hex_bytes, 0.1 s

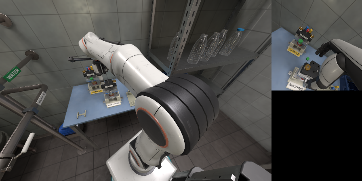R -241 395 540, 0 100 0, -26 0 97, 111, tips 21 2 176, 33 134 178, 9 135 177, -14 57 94, -30 56 85. Base. Camera 1461, 0 70 71, 100 0 0

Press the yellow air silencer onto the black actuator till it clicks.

7518287EA80180488E5B48008418007FC7C48028007C8800800800800800800800800800800
